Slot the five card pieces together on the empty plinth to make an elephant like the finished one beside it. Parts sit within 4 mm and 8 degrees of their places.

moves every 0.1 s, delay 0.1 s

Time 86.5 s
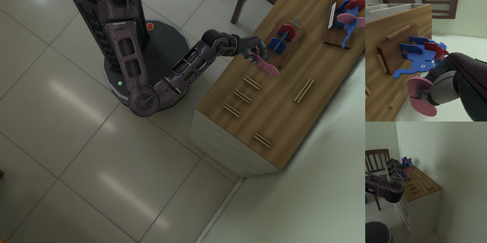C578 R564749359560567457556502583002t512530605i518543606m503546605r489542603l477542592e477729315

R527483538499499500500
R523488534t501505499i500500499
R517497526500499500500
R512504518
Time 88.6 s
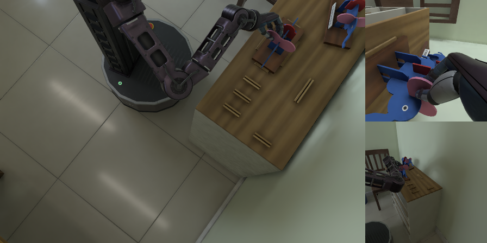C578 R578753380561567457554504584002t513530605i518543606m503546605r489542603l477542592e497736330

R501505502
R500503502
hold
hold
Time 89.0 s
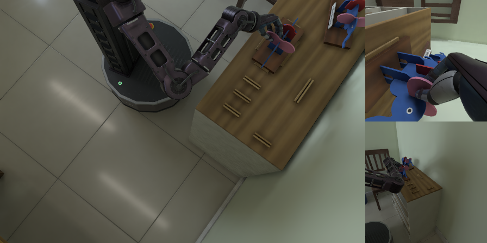C578 R578755380561567457555504584002t513530605i518543606m503546605r489542603l477542592e497737330

hold
R500501502
R500504502
R500506502499501501500
R500506501
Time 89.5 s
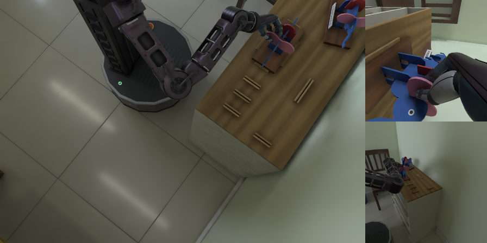C578 R578756380561567457555504584002t513530605i518543606m503546605r489542603l477542592e497737331

R500505501
R500504501500501500500t500504499i500501500
Rt500501500r500499500
R500501502t500499500m500501500r500501500l500501500
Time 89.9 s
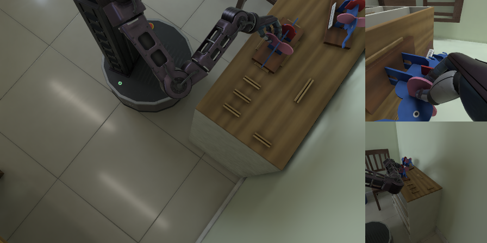C578 R578758380560567456556505583003t513529605i517543606m503546605r489542603l477542592e497738331

Rt500497500i500504501m500504500r500504500l500503500
Rt500495499i500507501m500506500r500506500l500505500
Rt500491499i500518500m500509500r500512500l499515500
Rt500495500i500515500l500513500
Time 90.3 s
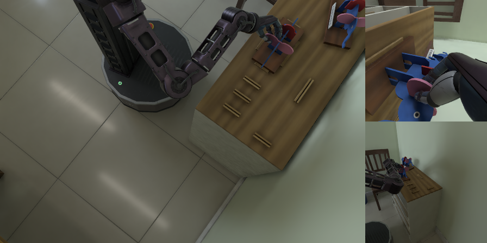C578 R578758380560567456556505583010t513525605i517545606m503550605r489547603l477546592e497739332

Rt500498500i500511500r500508499
Rt500501500i500502499l500504500
Ri500498499
R500499501t500501500r500501500
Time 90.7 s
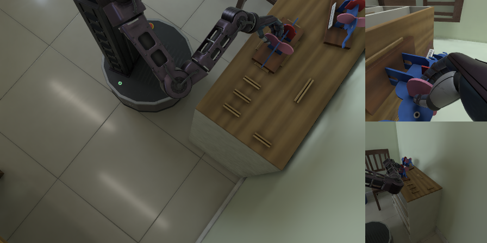C578 R578758380560567456556505583022t513522605i517557606m503556605r489556602l477558592e497739332

R498496503
R495492505
R491487508
R488482509t500495500i500506500m500506501r500506500l500506500
R484476510t500483500i500518500m500516501r500518500l500516500
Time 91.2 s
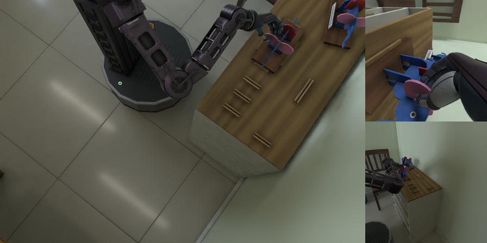C578 R576756382560567456556505583022t513522605i517556605m503556605r489557602l477558592e497738331

R482471508t500472500i500528500m500523501r500527500l498524496e506480492
R479467505t500473498i500525499m500527500r500523501l500520495e506467485
R478465501m500519499r500516499l500513495e505459482
R480468499i500506498l501506497e502461484
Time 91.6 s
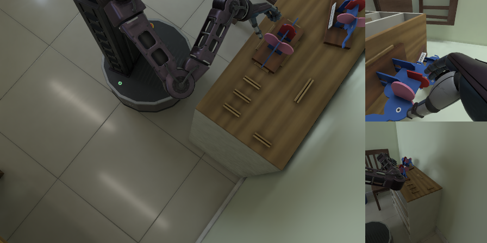C578 R569745384560567456556504583073t512496605i517584606m503580607r489583603l476582589e499730328

R483472499e500465486
R488481500e500475492
R492488501e500481494
R497493501e500486496
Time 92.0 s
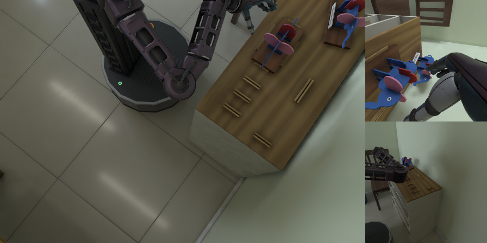C578 R562734383560567456556505583081t512490603i517586605m503590605r489590602l477587586e500717323

Re499490496
R500499501
hold
hold
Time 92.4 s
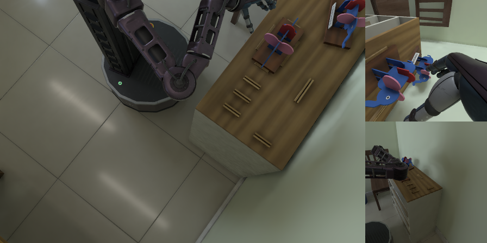C578 R561732383560567456556505583081t512489603i517586605m503590605r489590602l477588586e500713322

hold
hold
hold
hold
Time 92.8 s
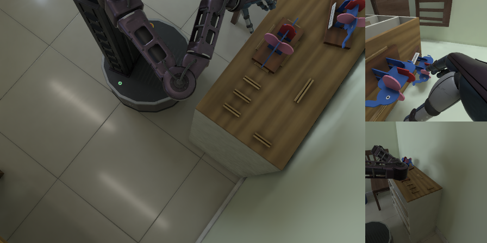C578 R562732383560567456556505583081t512489603i517586605m503590605r489590602l477588586e500713322

hold
hold
hold
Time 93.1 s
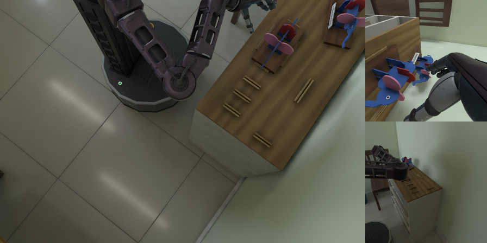C578 R562732383560567456556505583081t512489603i517587605m503590605r489590602l477588586e500713322

hold
hold
hold
hold
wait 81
done
